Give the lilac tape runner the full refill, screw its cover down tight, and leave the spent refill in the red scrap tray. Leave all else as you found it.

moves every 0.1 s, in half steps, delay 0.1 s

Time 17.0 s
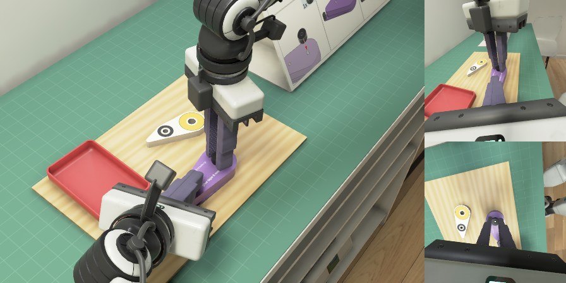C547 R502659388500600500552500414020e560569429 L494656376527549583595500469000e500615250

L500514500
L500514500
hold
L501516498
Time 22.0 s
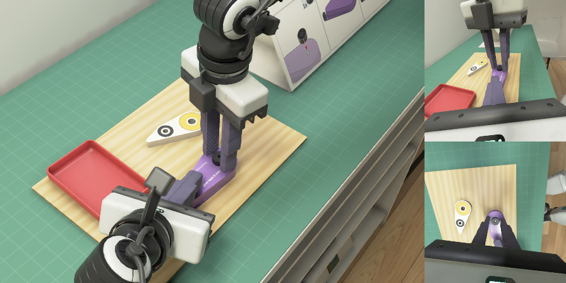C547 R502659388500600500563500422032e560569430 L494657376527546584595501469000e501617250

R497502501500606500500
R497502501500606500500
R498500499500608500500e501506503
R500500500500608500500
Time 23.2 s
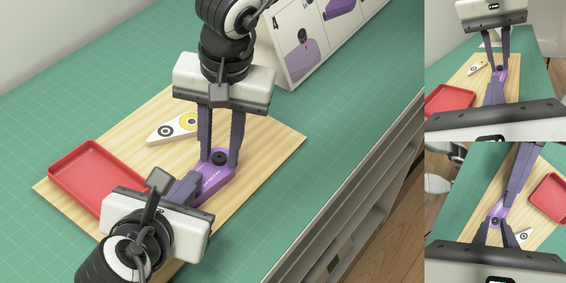C547 R502659388499600500406500533032e560566428 L494657377527547584595501469000e501617250

R499502502500520500500 L502526497
hold
R497502501501500498469
hold
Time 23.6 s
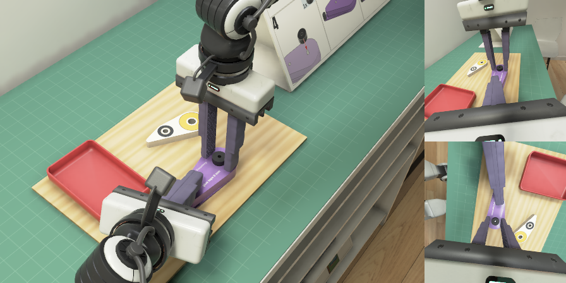C547 R502659388499600500418500557032e560565428 L494657377527546584595501469000e501617250

hold
R500500500
hold
hold
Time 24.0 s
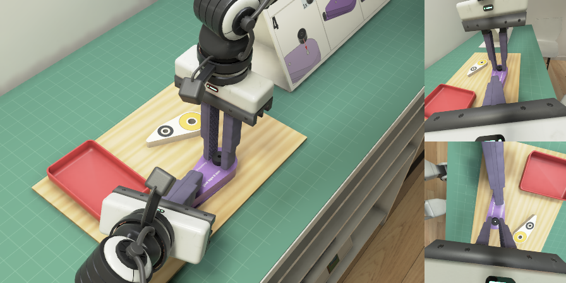C547 R502659387500600500418500557021e560565427 L494657377527546584595501469000e501617249

R499500502500492500500
R499500502500454500500
R499500502498412499500
R499500502498396499500
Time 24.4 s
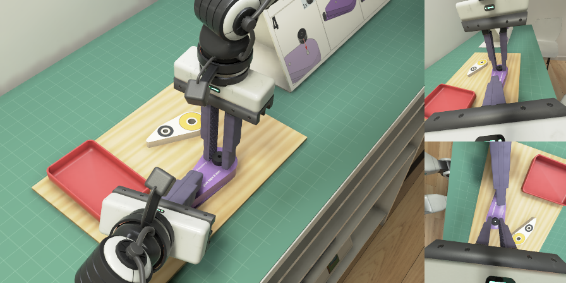C547 R502659387500600500410500544021e560566428 L494657377527546584595501469000e501617249

R499500502500394500500e502514508
R499500502500392500500
R499500502500392500500
R499500502500392500500e500510504
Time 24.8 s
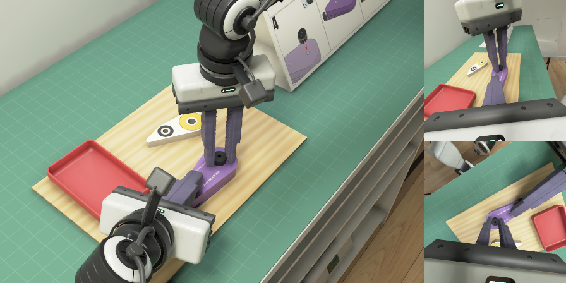C547 R502659387500600500407500464021e560570430 L494657377527546584595501469000e501617249

R497500501500392500500
R497500501500392500500
R497500501500392500500
R497500501500392500500e501508503
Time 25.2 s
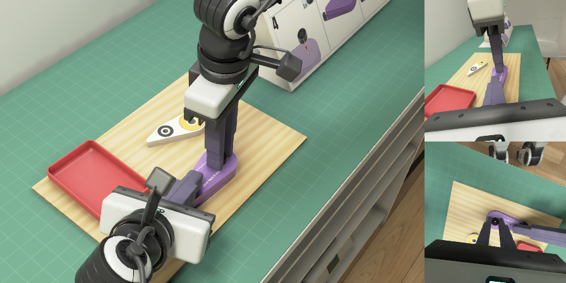C547 R503659388500600500464500407021e560573431 L494657377527546584595501469000e501617249

R497500501500392500500
R497500501500392500500
R497500501500394500500
R497500501500394500500e501506503
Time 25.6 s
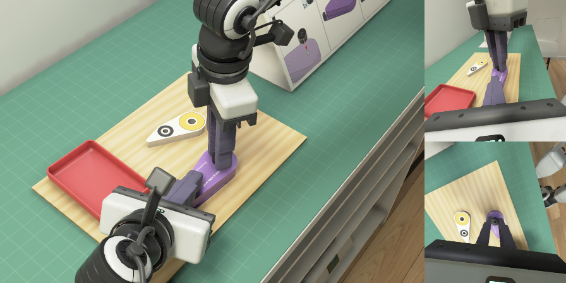C547 R502659388501600500535500406021e560576432 L494657377527546584595501469000e501617249

R498500499500392500500 L500524496
R498500499499392502500
R498500499499392502500
R498500499500392500500e501506503
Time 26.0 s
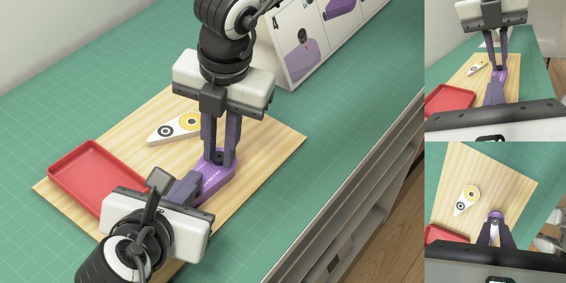C547 R502659388500600500593500462021e560578433 L494657377527546584595501469000e501617249

R498500499500392500500
R498500499500392500500
R498500499500392500500e501508503
R500500500500392500500
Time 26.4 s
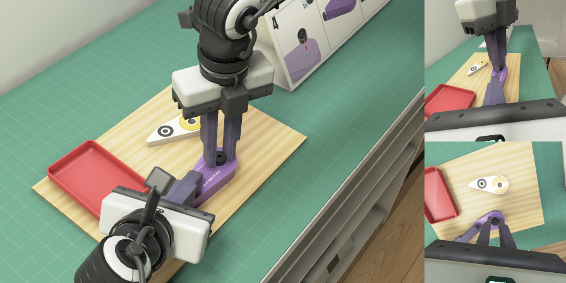C547 R502659388500600500590500543021e560580434 L494657376527547584595501469000e501617249

R500500500500392500500
R500500500500392500500e502502501
R500500500500392500500
R500500500498392499500
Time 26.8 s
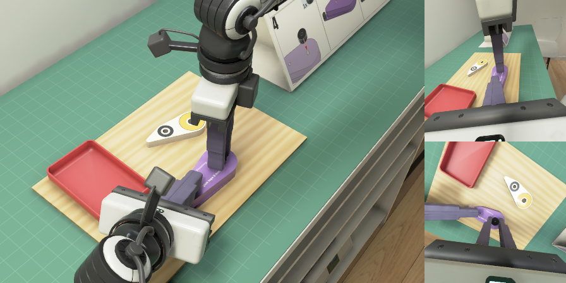C547 R502659388500600500518500598021e560582434 L494657377527546584595501469000e501617249

R500500500498400499500
R500500500500438500500
hold
hold
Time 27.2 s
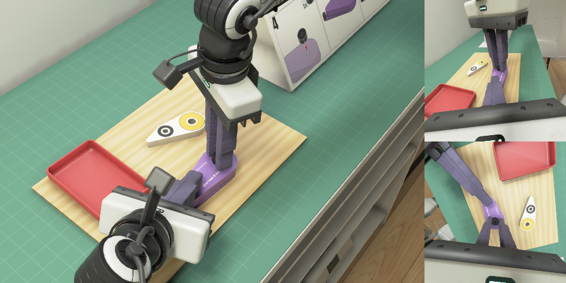C547 R502659387500600500452500588021e560584435 L494657376527546584595501469000e501617249

hold
R499500502500500500510
hold
hold
hold
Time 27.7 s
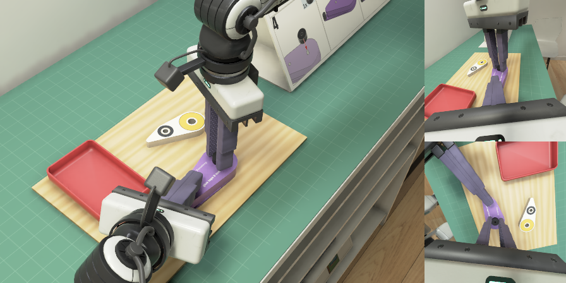C547 R502659387500600500451500587021e560584435 L494657376527546584595501469000e501617249

hold
hold
R500502500498524499500e499490497
R500502500498568499500
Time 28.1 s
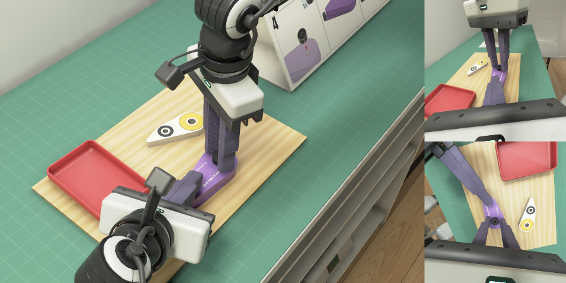C547 R502659388500600500454500589031e560584435 L494657376527546584595501469000e501617249

R497500501500598500500
R497500501500608500500
R499502502500608500500
R499502502500608500500e501488498
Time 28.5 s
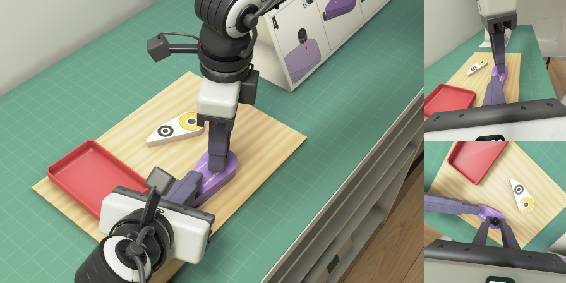C547 R502658387500600500526500597031e560582434 L494657376527546584595501469000e501617249

R499502502500608500500
R498500499500606500500
R498502499500606500500
R499502502500608500500e499486494
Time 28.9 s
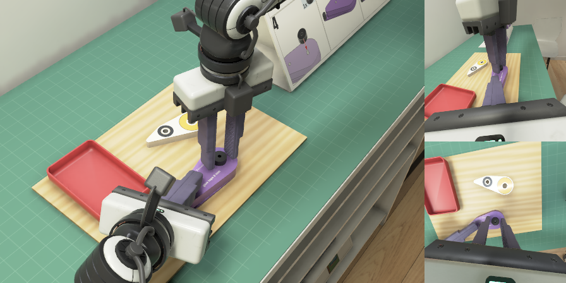C547 R502658387500600501588500547031e560580434 L494657376527547584595501469000e501617249

R499502502498608499500
R497500501499608502500
R499502502500608500500
R499502502500606500500e499486494
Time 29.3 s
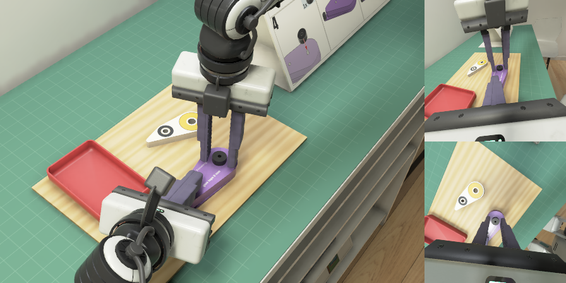C547 R502659388500600501594501466031e560578433 L494657377527546584595501469000e501617249

R499500502500606500500
R500500500500608500500
R500502500500608500500
R497502501500608500500e500486496
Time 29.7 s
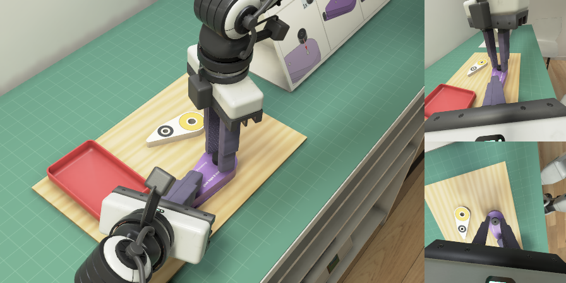C547 R503658388500600501548500412031e560575432 L494657376527546584595501469000e501617249

R497500501500608500500
R497500501500606500500
R499502502500606500500e500484493
R499502502500608500500
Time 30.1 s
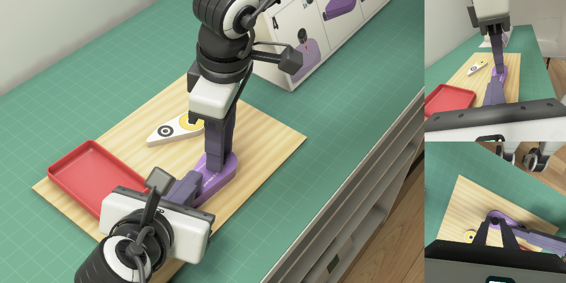C547 R502658387500600500467500406031e560573431 L494657376527547584595501469000e501617249

R498500499500608500500
R500502500500608500500
R499502502500608500500
R499500502500606500500e501480491
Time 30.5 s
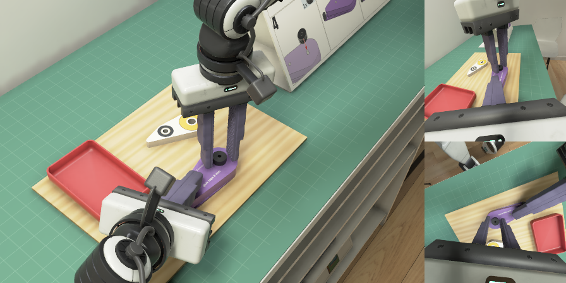C547 R503659388500600500404500471031e560570430 L494657376527546584595501469000e501617249

R497500501500606500500
R498502499500608500500
R500502500500584500500
R499502502500538500500
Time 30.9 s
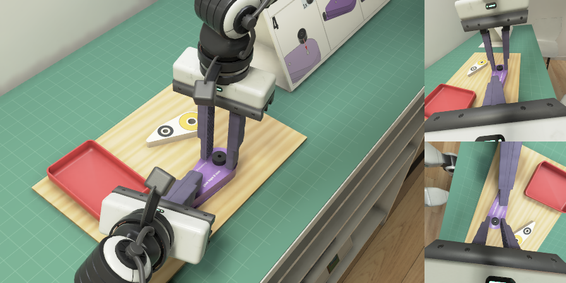C547 R502659387500600500413500549031e560566428 L494657376527547584595501469000e501617249

hold
hold
R499502502498500499469
hold
